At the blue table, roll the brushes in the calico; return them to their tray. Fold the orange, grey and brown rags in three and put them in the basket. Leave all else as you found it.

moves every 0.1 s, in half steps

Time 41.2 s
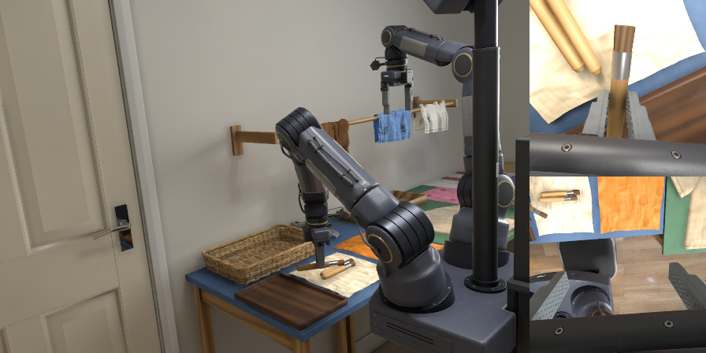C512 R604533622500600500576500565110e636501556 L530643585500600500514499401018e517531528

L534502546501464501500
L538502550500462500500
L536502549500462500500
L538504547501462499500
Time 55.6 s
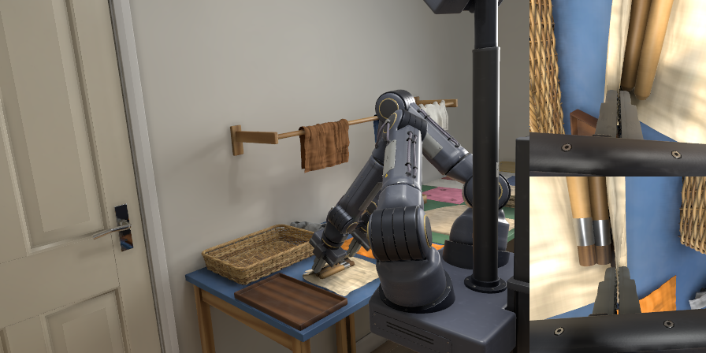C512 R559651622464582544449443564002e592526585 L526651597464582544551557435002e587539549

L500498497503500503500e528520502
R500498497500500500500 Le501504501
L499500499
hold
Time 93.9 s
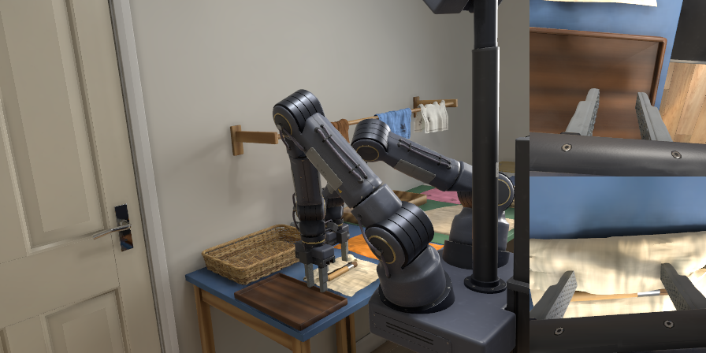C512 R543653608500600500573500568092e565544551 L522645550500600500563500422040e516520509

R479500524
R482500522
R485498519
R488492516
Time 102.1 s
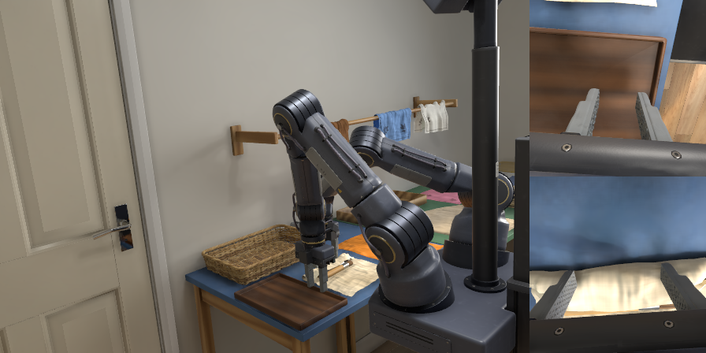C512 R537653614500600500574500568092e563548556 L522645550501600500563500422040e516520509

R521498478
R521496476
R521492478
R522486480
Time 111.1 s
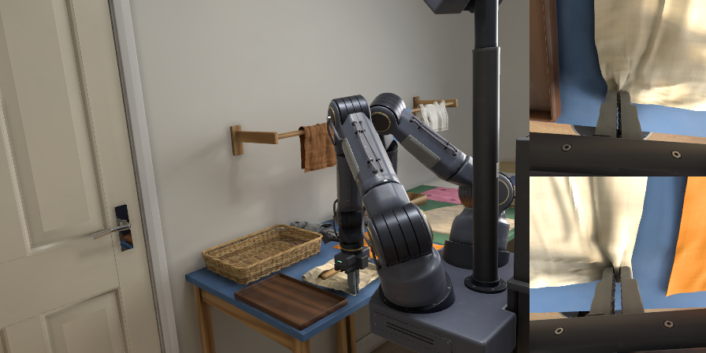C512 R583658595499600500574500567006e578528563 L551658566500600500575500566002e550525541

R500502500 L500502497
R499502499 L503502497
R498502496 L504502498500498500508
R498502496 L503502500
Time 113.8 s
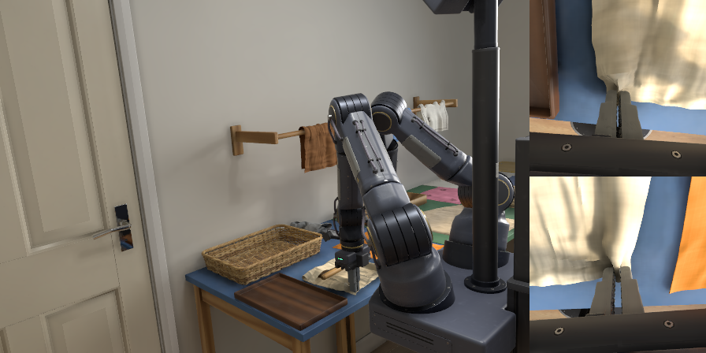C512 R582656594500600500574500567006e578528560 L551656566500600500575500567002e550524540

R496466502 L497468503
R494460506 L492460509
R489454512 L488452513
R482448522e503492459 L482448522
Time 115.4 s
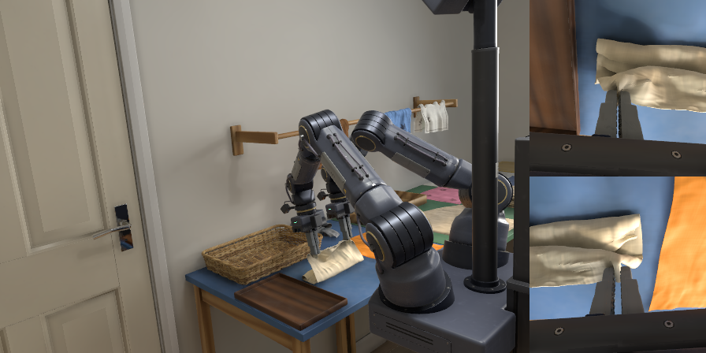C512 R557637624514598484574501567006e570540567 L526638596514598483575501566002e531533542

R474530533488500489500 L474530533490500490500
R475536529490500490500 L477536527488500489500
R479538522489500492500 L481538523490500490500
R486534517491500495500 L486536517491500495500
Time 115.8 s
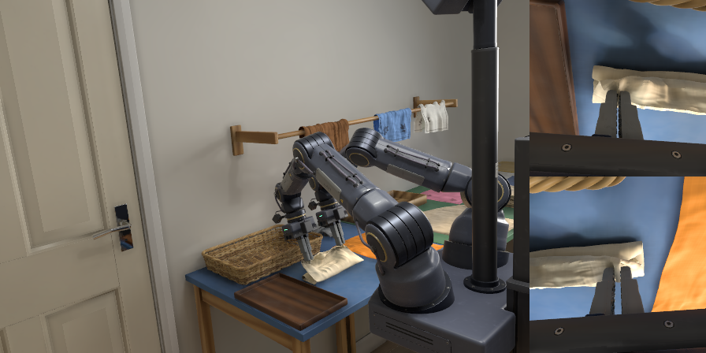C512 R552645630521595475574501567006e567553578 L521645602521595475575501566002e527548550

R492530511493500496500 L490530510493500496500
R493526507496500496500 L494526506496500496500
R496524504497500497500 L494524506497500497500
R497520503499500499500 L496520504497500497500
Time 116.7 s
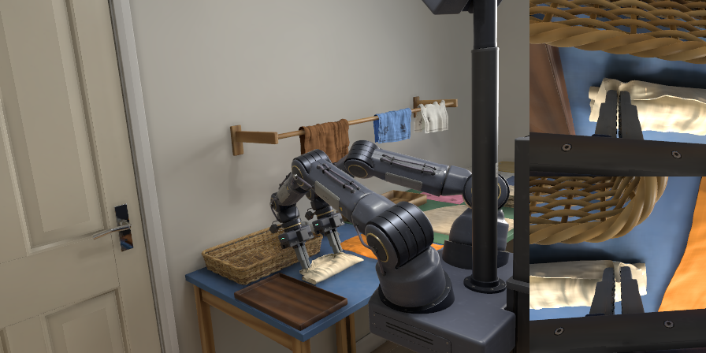C512 R550652632524593471574502567006e567562585 L520652604524593472575501566002e526560554

hold
R500502503504500501500 L499502501501500501500
R497504506507500504500e493508496 L496506504504500504500
R495506509509500505500 L493508507509500505500
R493508510507500507500 L492508506510500507500
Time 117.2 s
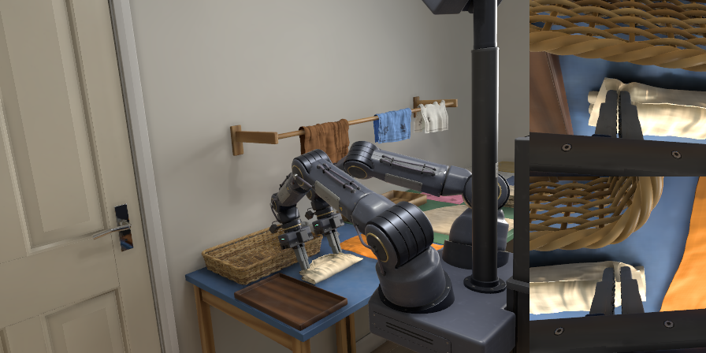C512 R550653633521594475574501567006e566563584 L519653605522594474575501566002e526560554

R493506507507500507500 L493506504509500508500
R496506507507500507500 L496504504507500507500
L497500503
hold
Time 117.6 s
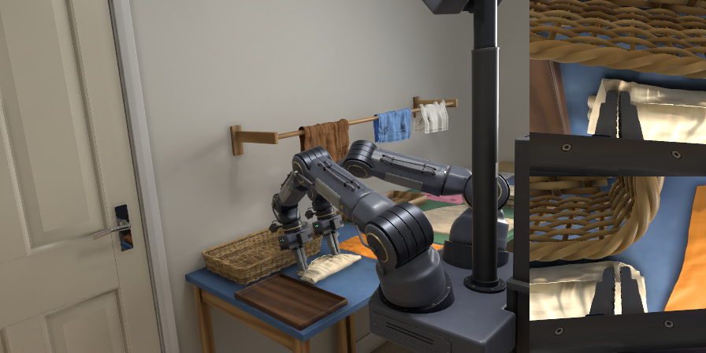C512 R548655635517596479574501567006e566562583 L517655606518596479575501566002e526558554

L501500499
hold
R501498499501500499516 L503498497500500500520
L501498499
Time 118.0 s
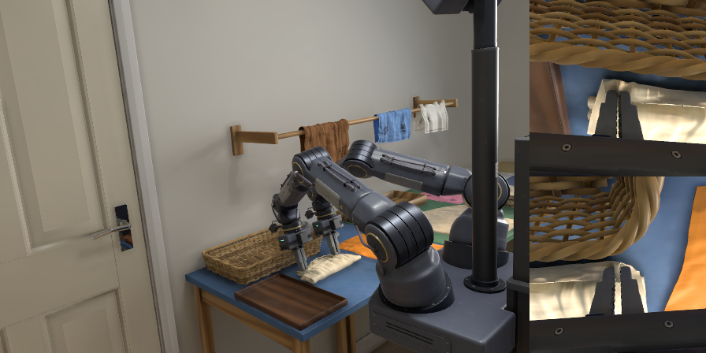C512 R548655635518596479574501567006e566562583 L517655606518596479575501566002e526558554

R500498497500500500500
R501498499
hold
hold
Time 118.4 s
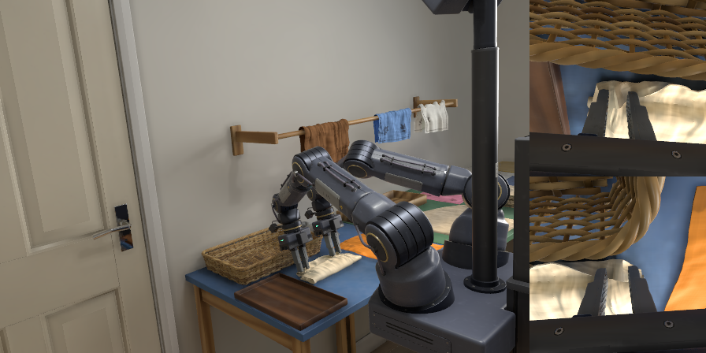C512 R548655635518596479574501567022e566562583 L517655607518596479575501566022e526558554

hold
hold
R497502506509500505500 L496500504509500505500
R493504510517500514500 L487504510517500514500
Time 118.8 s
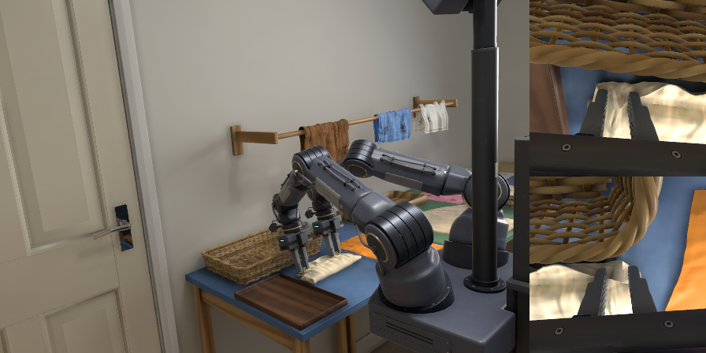C512 R548655636515597482574500567022e566561583 L516655607515597482575500566022e526558554

R489500514523500519500 L483502515523500519500
R490494516526500522500 L482496516526500522500
R498484517522500518500 L483482512523502519500
R506470514516500512500 L490470504516506512500
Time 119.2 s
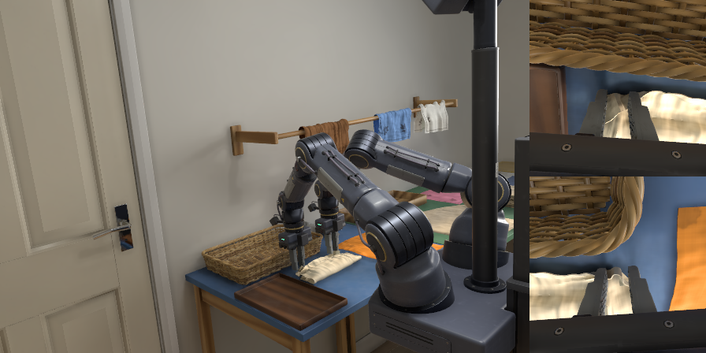C512 R547653639502600498574500567022e566554578 L513653610502600498575500566022e529549551

R519458512 L497460497509516505500
R533452512e514470497 L503456494501528501500
R543456513e516472501 L505460491500534500500
R548462513e517472505 L505466489500534500500
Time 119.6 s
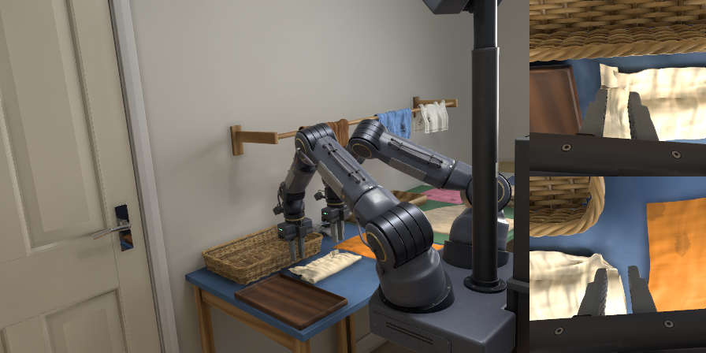C512 R553644642500600500574500567022e570546576 L513645609500600500587500550022e529542547

R558468511500500500500e521470509 L507474484500534500500
R565472510e524470509 L507480484500536500500
R574474510e527470512 L509482481500540500500
R575476508e527472512 L509484481500538500500
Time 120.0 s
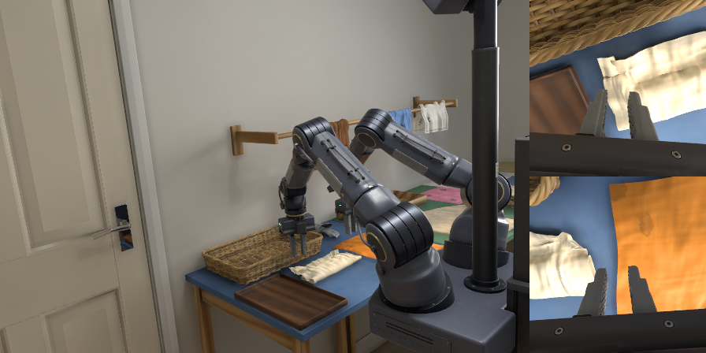C512 R567639645500600500574500567022e575540578 L515641606500600500597500525022e527538543

R575478508e529472514 L511486480500536500500
R568482507e526476514 L509488481500532500500
R560484507e521482512 L508488483500528500500
R544488503 L505492489500520500500
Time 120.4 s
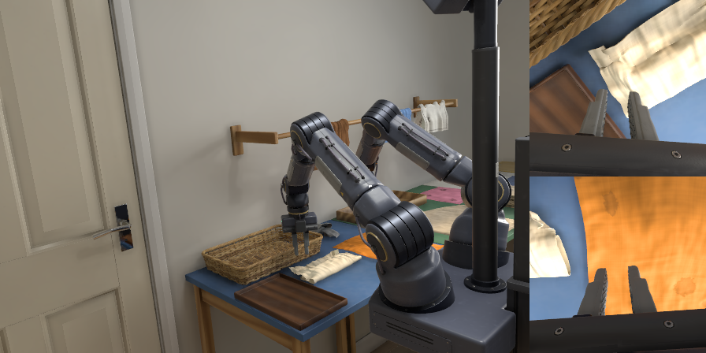C512 R580635647500600500574500567022e580534581 L516639603500600500600500503022e526535539

R524492501 L504496493500512500500
hold
hold
hold
hold
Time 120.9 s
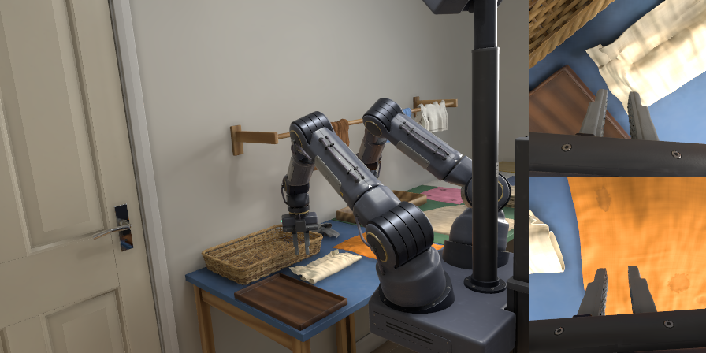C512 R582635647500600500574500567022e582533581 L517639602500600500600500499022e525534539

L508498500500508500540
L517500502500518500540
L524502504500526500540
L524502504500530500540
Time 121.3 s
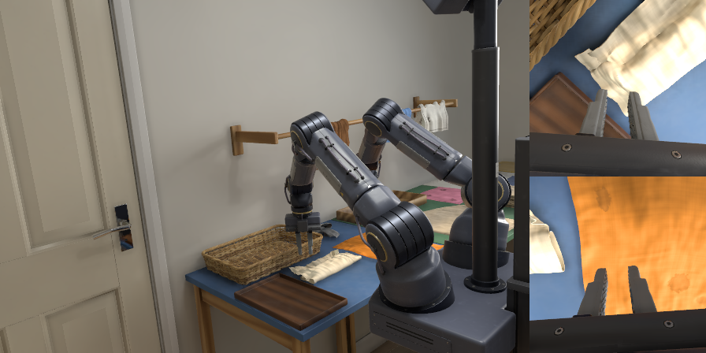C512 R582635647500600500574500567022e582533581 L520639603500600500599500486025e526535539

L527500504500532500540
L528502505500534500540
L533502506500536500540
L531504508500536500533
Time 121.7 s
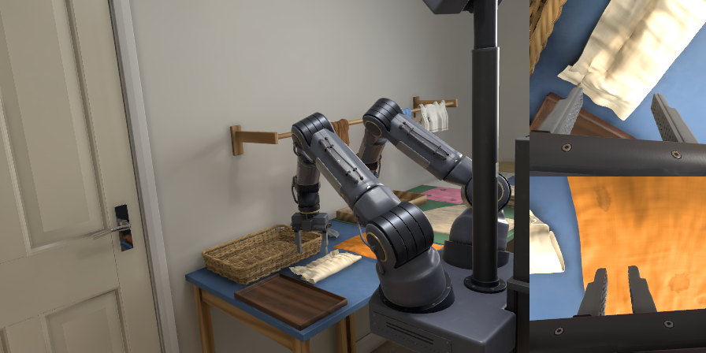C512 R582635647500600500574500567022e582533581 L526640605500600500592500462082e526535540

L533504509500536500500
L536504509500536500500
L537508511501536501500
L541514515500536500500
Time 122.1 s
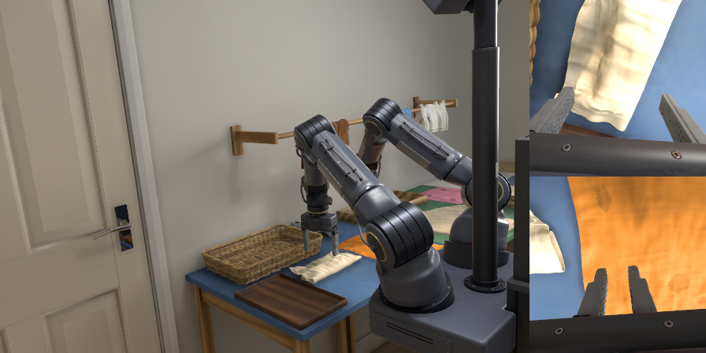C512 R582635647500600500574500567022e582533581 L533642607500600500579500439094e528537543

L544526517500534500500
L544538520500534500500
L529540514500522500500
L510534504
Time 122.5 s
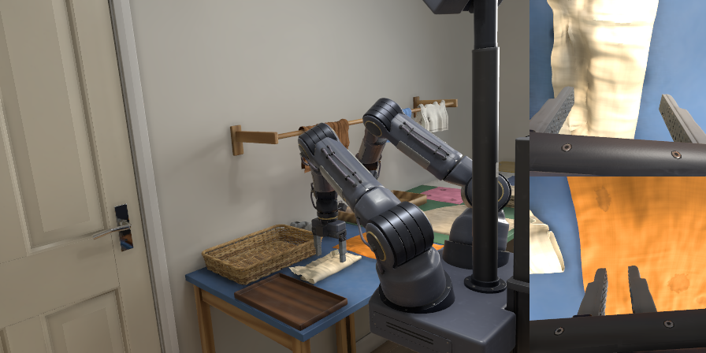C512 R582635647500600500574500567022e582533581 L541649611500600499566499425094e531543548

L500530497
L500530497
L500528497
L500522497
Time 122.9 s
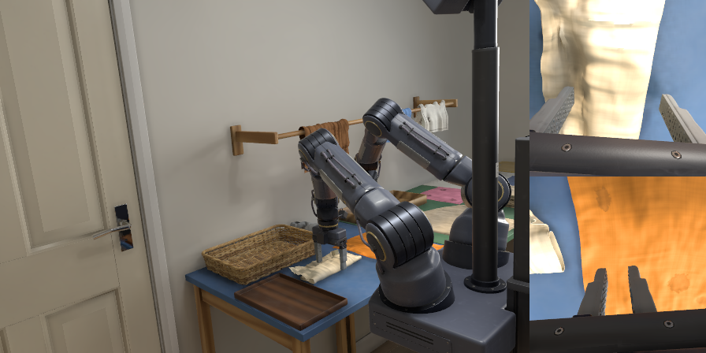C512 R582635647500600500574500567022e582533581 L541655611500600499566499425094e531547551

L500518497
L501514499
L500508500
L500502497
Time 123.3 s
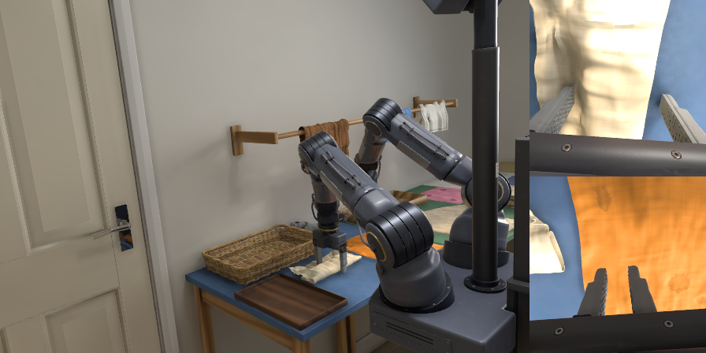C512 R582635647500600500574500567022e582533581 L541658611500600499566500425094e531549552

hold
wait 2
L501498499501500499496
hold
hold
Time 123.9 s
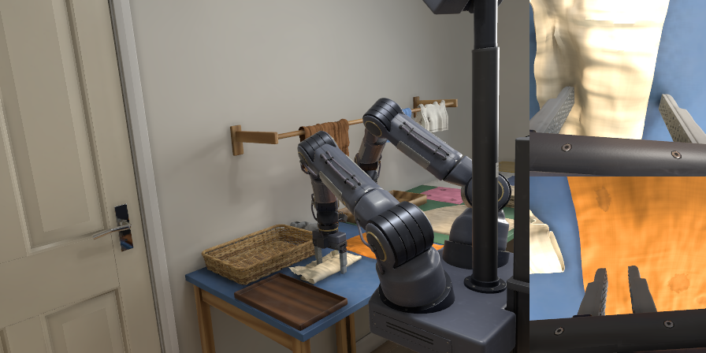C512 R582635647500600500574500567022e582533581 L541658611501600500566499425090e530549551

L501498499501500501496
hold
L500498497500500500496
hold
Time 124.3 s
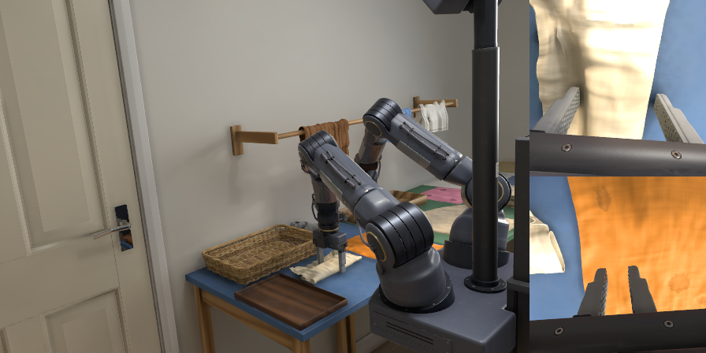C512 R582635647500600500574500567022e582533581 L541658611500600500566500425082e531548551

L500500500500500500496
hold
L501498499500500500496
L500498497
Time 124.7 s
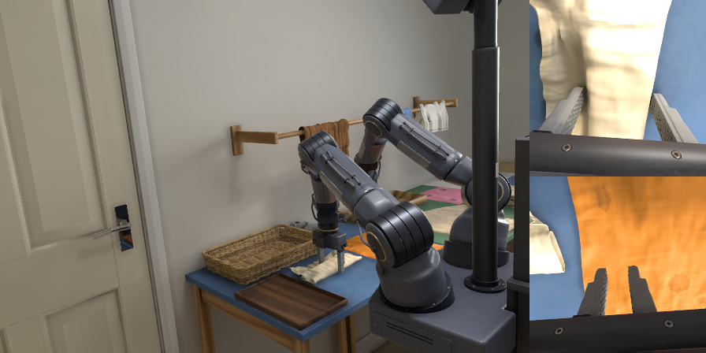C512 R582635647500600500574500567022e582533581 L541658611500600500566500425074e531549552

L500498497500500500496
hold
L500498497500500500496
hold
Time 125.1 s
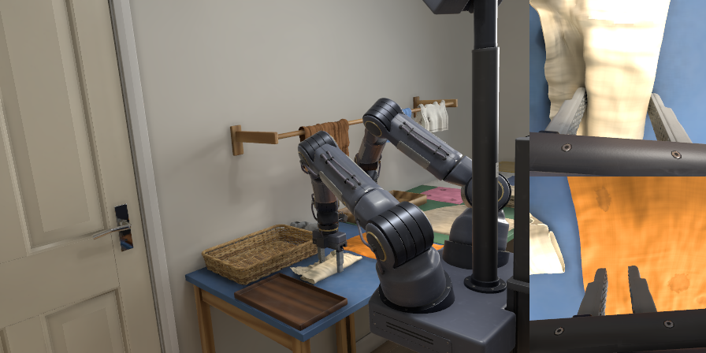C512 R582635647500600500574500567022e582533581 L541658611500600500566500425066e530549552

L500498497500500500496
hold
L501500499500500500496
hold
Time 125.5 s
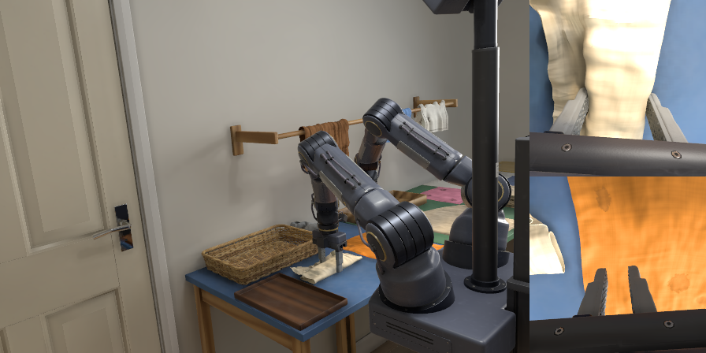C512 R582635647500600500574500567022e582533581 L540658611500600500566500425060e530549552

L501500499500500500496
hold
hold
L500492497
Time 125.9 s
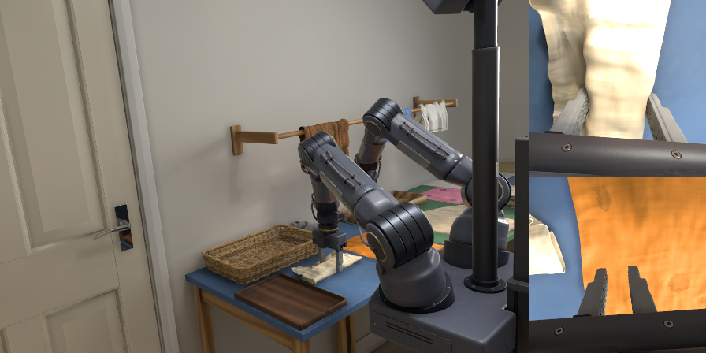C512 R582635647500600500574500567022e582533581 L541658611500600500566500425060e530549552

L501484496
L503476497
L503474497
L500472497
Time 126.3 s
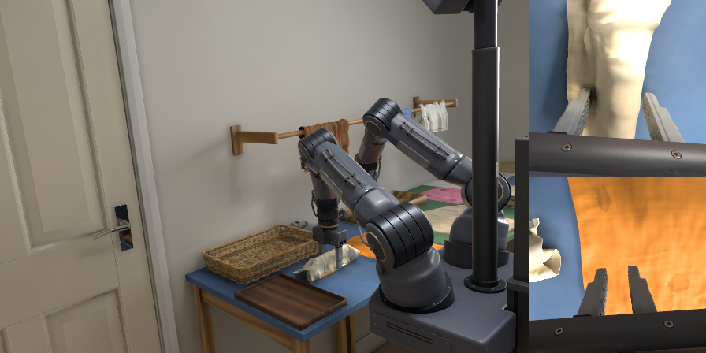C512 R582635647500600500574500567022e582533581 L541654611500600500566500425056e531546550

L501476496500500500496
L501484496
hold
hold
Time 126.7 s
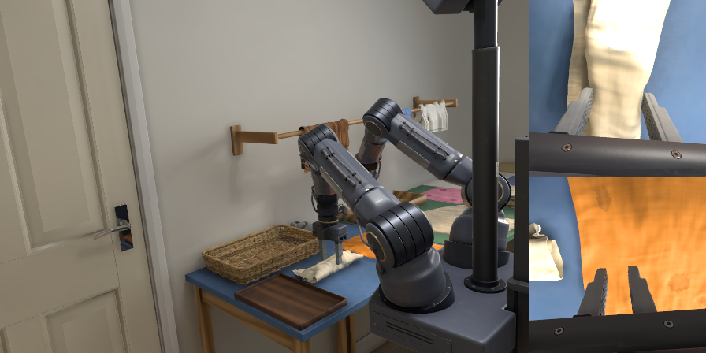C512 R582635647500600500574500567022e582533581 L541651610500600500566499425052e531544549

L500498497500500500496
hold
L501498499500500500496
hold
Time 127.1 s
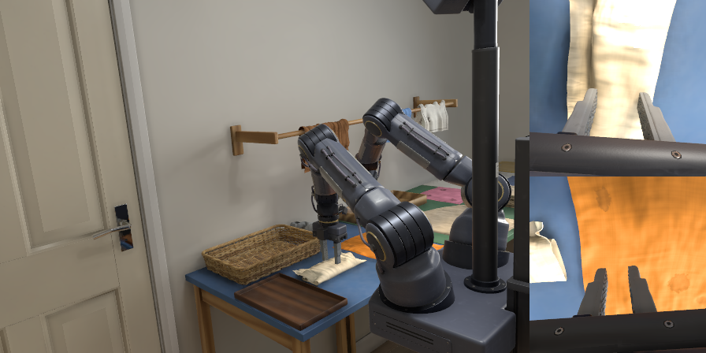C512 R582635647500600500574500567022e582533581 L541651610500600500566499425044e531544549

L501500499500500500496
hold
L500498497500500500496
hold
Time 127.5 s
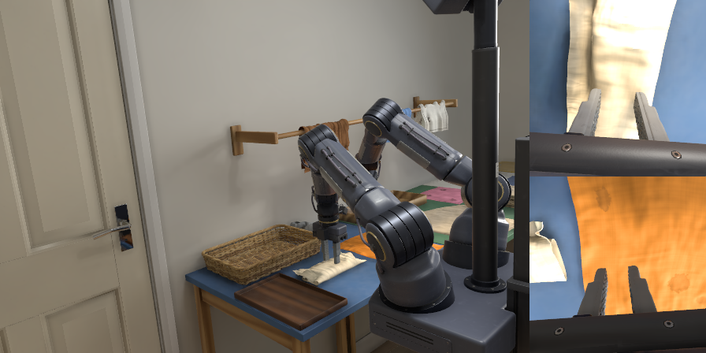C512 R582635647500600500574500567022e582533581 L541651610500600499566499425036e531544549

R500498497500500500540 L500498497500500500540
R494500497500500500540 L497488497501500501540
R486500495500500500540 L494472494501500501540
R477502489500500500540 L491464492501500501540
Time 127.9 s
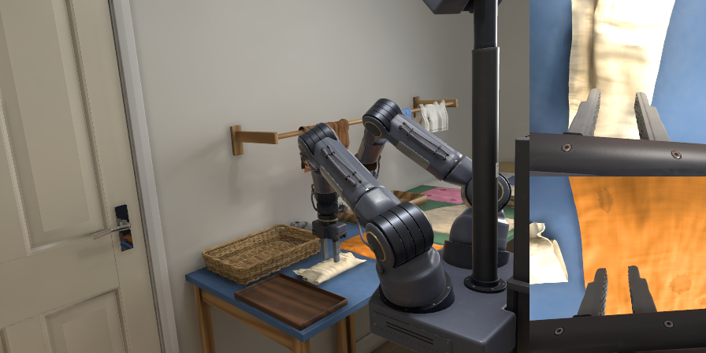C512 R581635647500600500574500567028e581533581 L541649610500600500566500425044e531542548

R469502487500500500540 L488464489501500499540
R457506481500500500540 L478472479500500500535
R446508476500502500536 L467482468500500500500
R433512469e468522472 L454488456
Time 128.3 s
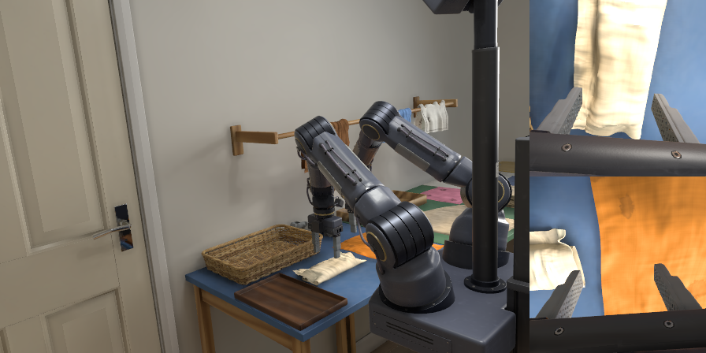C512 R572637643501600500575500566085e578535578 L536643606500600500566500425076e528538543

R421514464501502501500e464526465 L442490445
R414520457501504501500 L434492439
R414522454 L432494438
R417522454500502500500 L438496441
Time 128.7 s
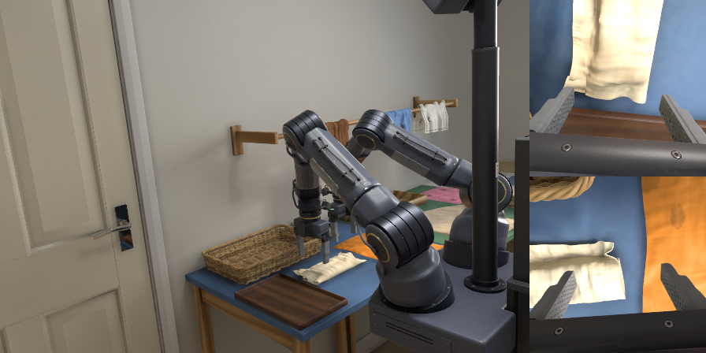C512 R555641635500600500576500565092e571540570 L523641594500600500566500425094e520533534

R418524452500502500500e468536467 L444498443
R421526449500504500500e468540464 L448498447
R422530448e471540467 L449498449
R438532455e478534476 L458498457
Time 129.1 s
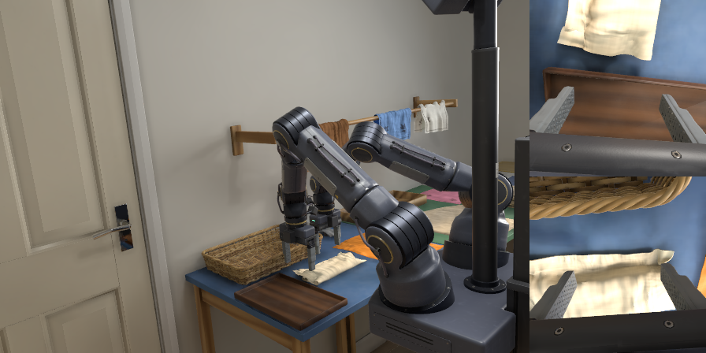C512 R538647625501600500578499563092e565548563 L512641583500600500566500425094e514530524

R461530471e483530489 L472500471
R483528486 L487498485
R494526494 L494498492
R501522499 L498498496
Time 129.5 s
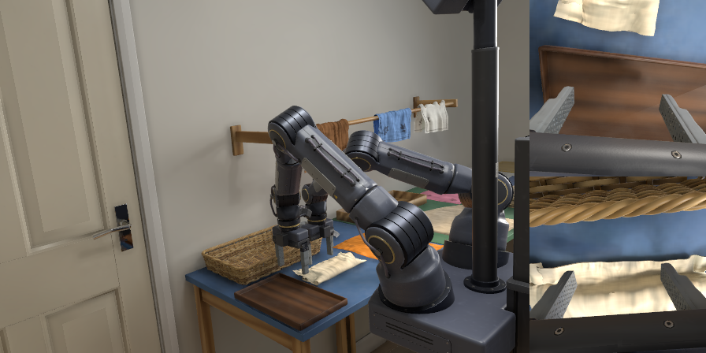C512 R532653621501600500578499563092e562553561 L507641579500600500566500425094e512529521

R501518499
R501510499 L501498499
hold
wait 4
R503498500 L501498501
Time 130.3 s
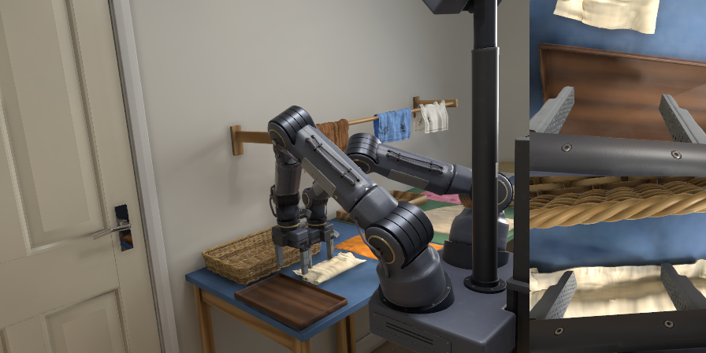C512 R532656620501600500577500563092e562554561 L507641579500600500566500425094e512529521

hold
hold
hold
R503504500
R503508500
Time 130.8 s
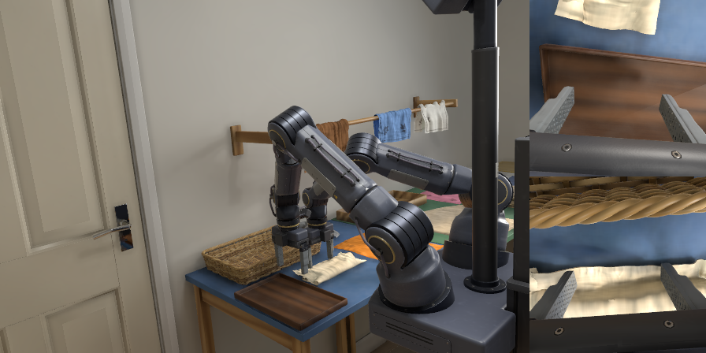C512 R532656621501600500577500563092e562554562 L507641579500600500566500425094e512529521

R503512500
R501510499
R501508499
R500504500
